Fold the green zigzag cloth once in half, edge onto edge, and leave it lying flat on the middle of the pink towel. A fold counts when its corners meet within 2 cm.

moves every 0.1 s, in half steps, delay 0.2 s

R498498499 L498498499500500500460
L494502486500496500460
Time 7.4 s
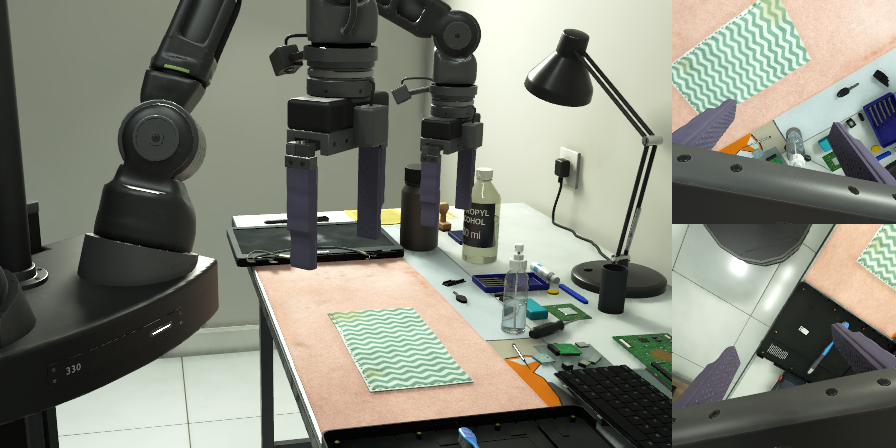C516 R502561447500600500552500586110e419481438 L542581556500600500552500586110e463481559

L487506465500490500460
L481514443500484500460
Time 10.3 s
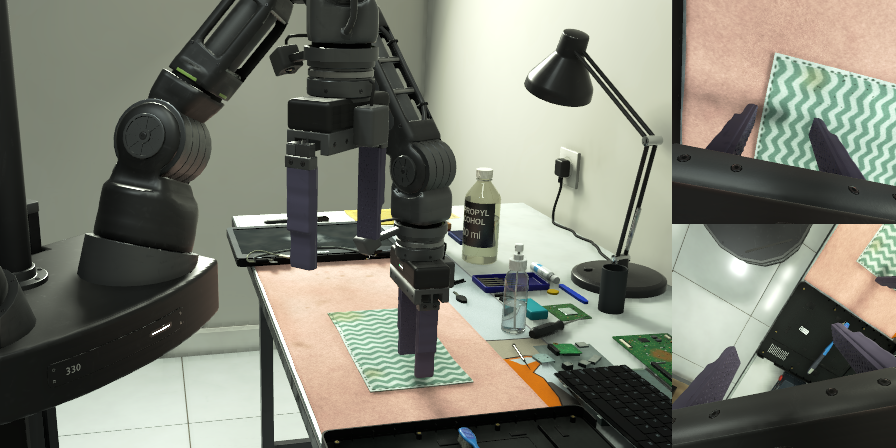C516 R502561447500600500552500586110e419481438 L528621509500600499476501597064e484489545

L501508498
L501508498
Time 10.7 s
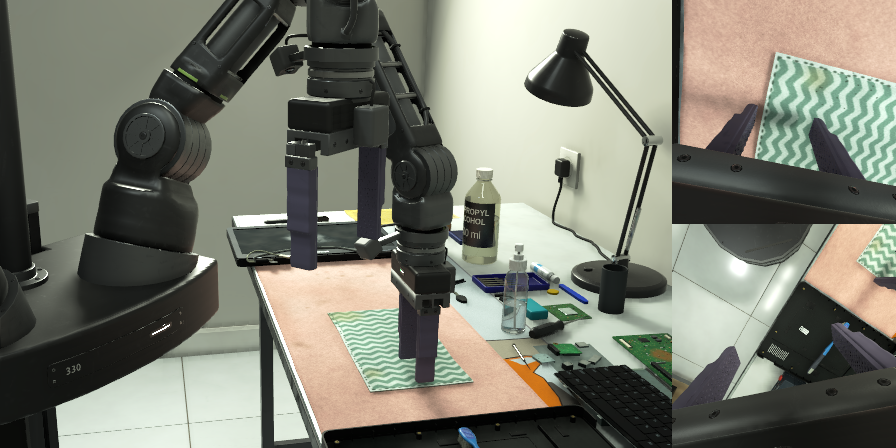C516 R502561447500600500552500586110e419481438 L528622508500600499476501597064e486490545

L498508499
L498508499
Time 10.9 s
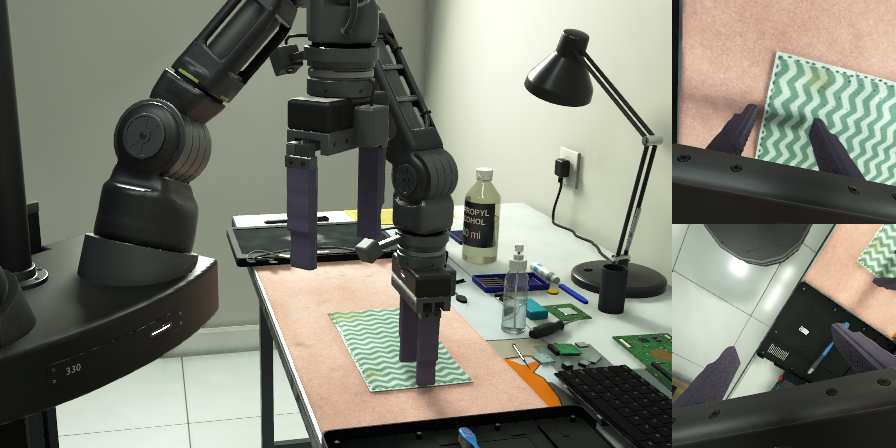C516 R502561447500600500552500586110e419481438 L528624508500600499476501597064e487491544

L500508500
L500510500
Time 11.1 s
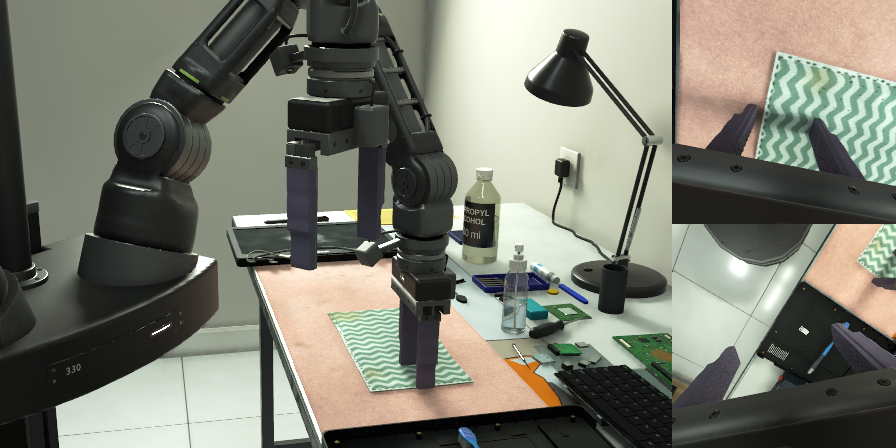C516 R502561447500600500552500586110e419481438 L528625508500600499476501597064e487491544

L498510499
L498498499
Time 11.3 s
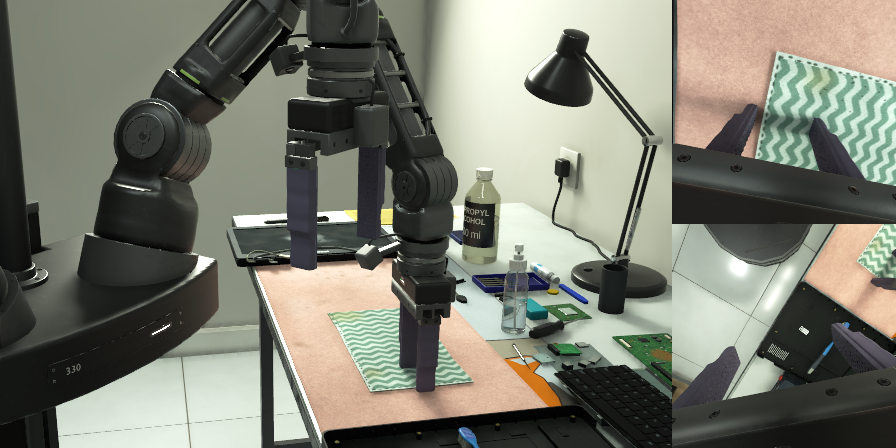C516 R502561447500600500552500586110e419481438 L528626508500600499476501597064e488492544

hold
hold
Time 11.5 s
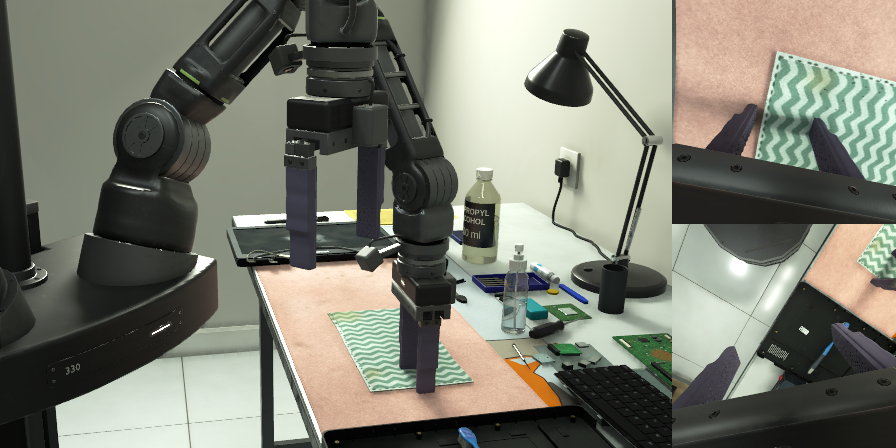C516 R502561447500600500552500586110e419481438 L528626508500600500476500597064e488492543

hold
hold
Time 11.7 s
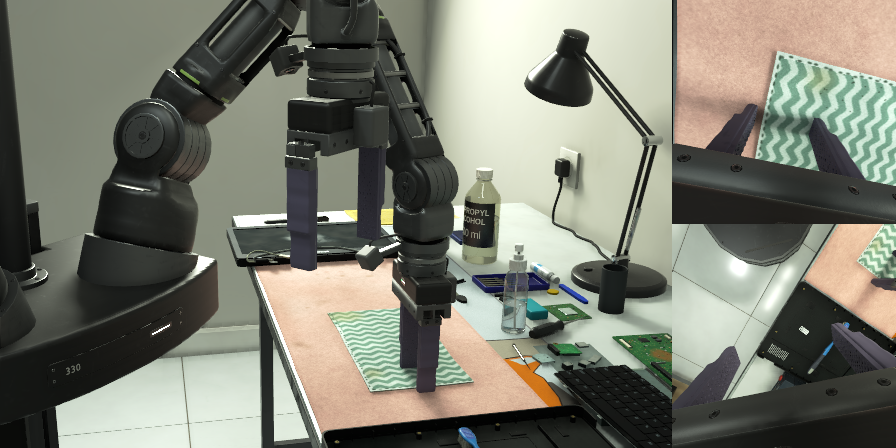C516 R502561447500600500552500586110e419481438 L528626508500600500476500597064e488492543

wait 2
L498500501501500498488
L496500505
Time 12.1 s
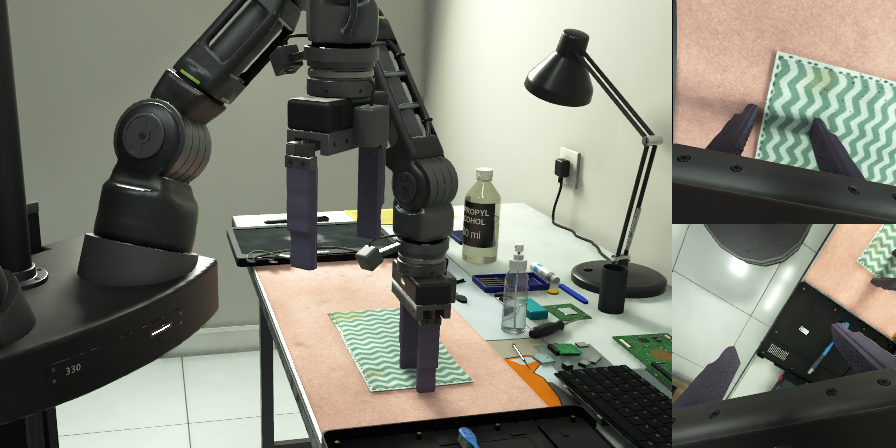C516 R502561447500600500552500586110e419481438 L528626508500600499476501597064e488492543

L495500511500500500476
L494500515
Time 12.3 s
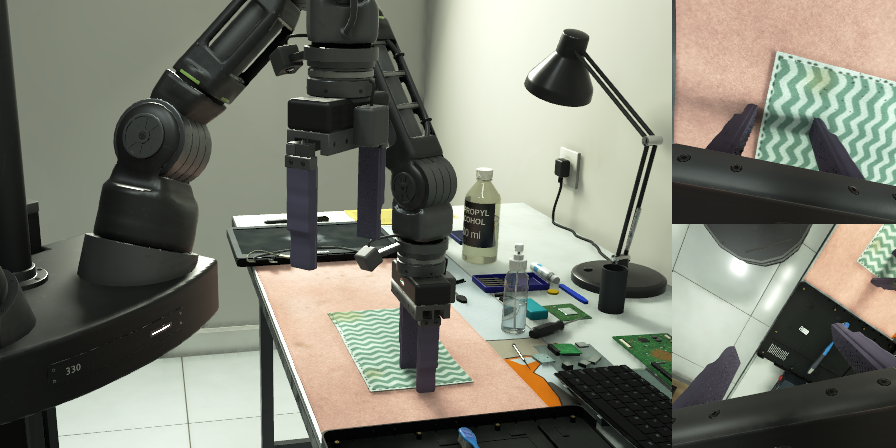C516 R502561447500600500552500586110e419481438 L528626508501600500476500597064e488492543

L494500513498500499472
L495500511
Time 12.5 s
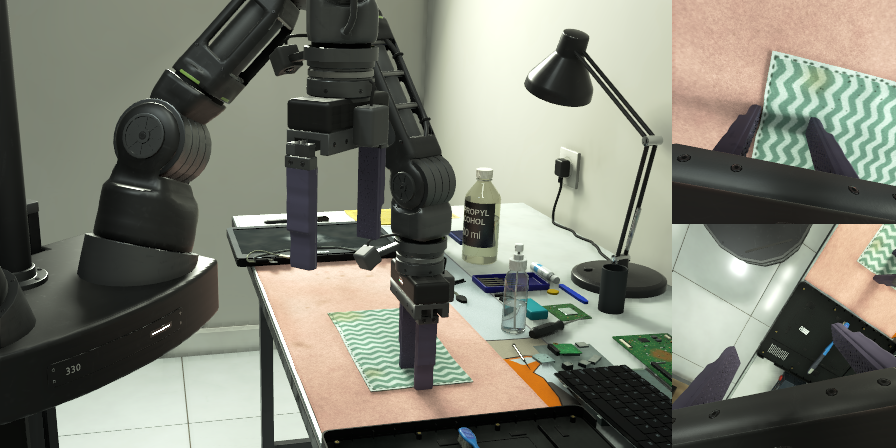C516 R502561447500600500552500586110e419481438 L528626510500600500476500597052e488491544

L495500511500500500490
L497500512500500500490
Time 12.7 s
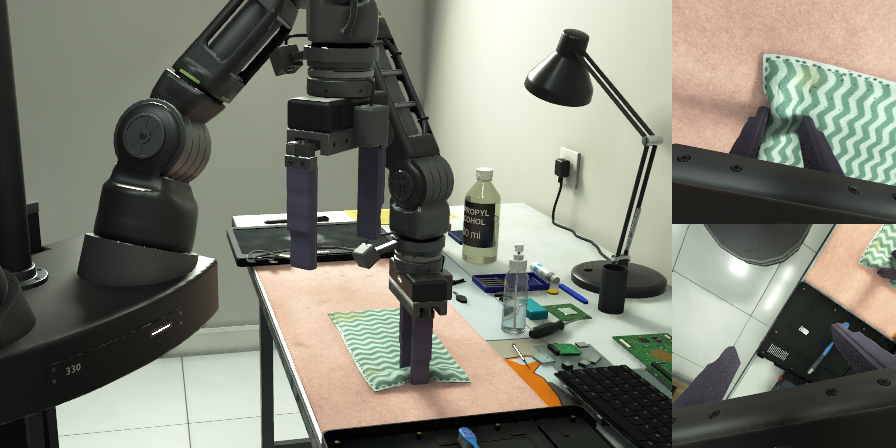C516 R502561447500600500552500586110e419481438 L527626511500600499476501597034e487491545

L494500513500500500490
L494500515500500500490
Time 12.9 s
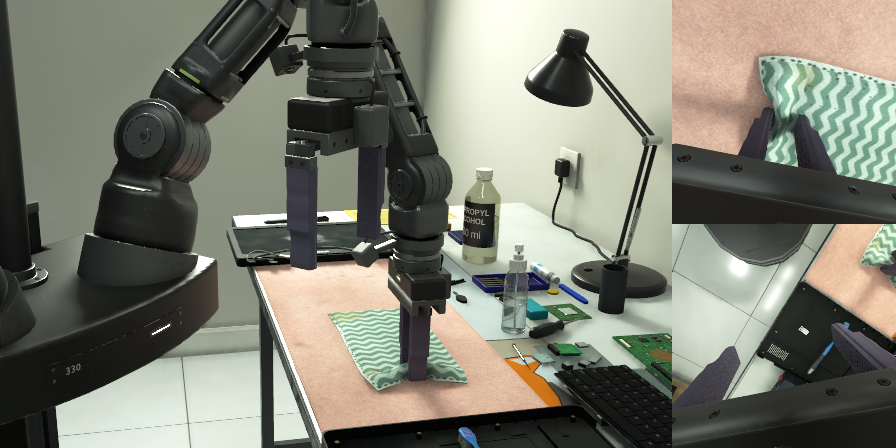C516 R502561447500600500552500586110e419481438 L527626512500600500476500597028e487491545

L494500515500500500490
L495500509500500500490
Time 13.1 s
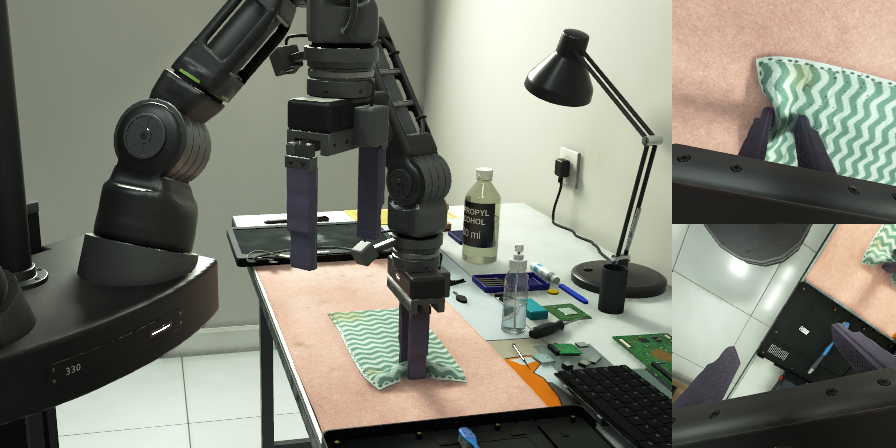C516 R502561447500600500552500586110e419481438 L527626514500600500476501597028e486491546

L497500503500500500491
L498500501500498500491
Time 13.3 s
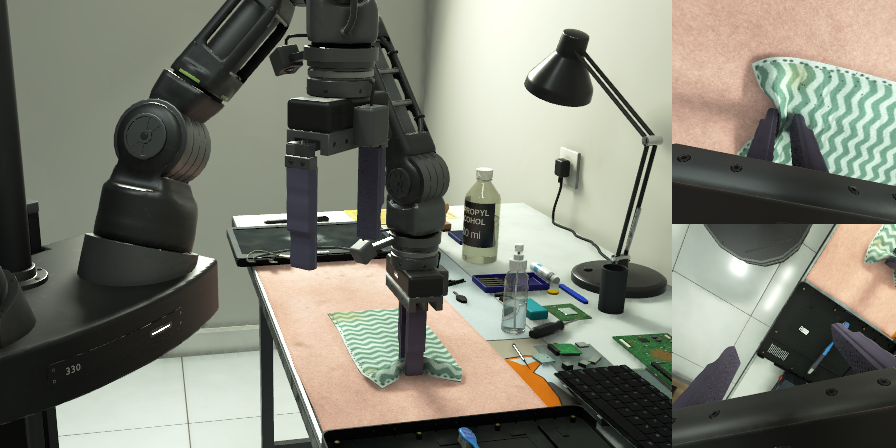C516 R502561447500600500552500586110e419481438 L527626515500600499476501597018e486490547

L498500501500498500492
hold
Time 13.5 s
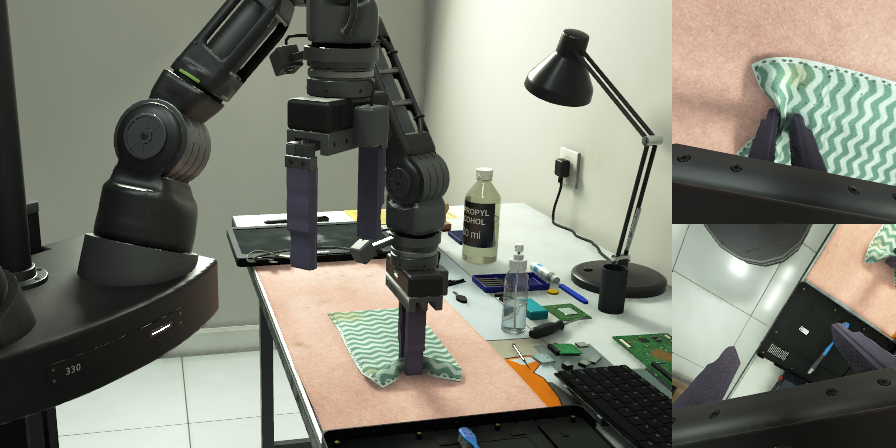C516 R502561447500600500552500586110e419481438 L527626515500600500476500597012e486490547

hold
L497488503494500498500
L496474507490502497500
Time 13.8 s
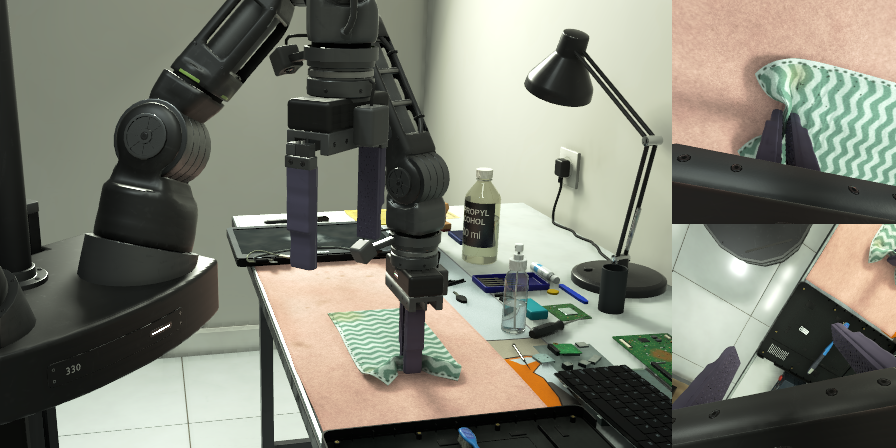C516 R502561447500600500552500586110e419481438 L527626515500600500476501597007e486490547

L495460517485502496495
L490450526481500495500
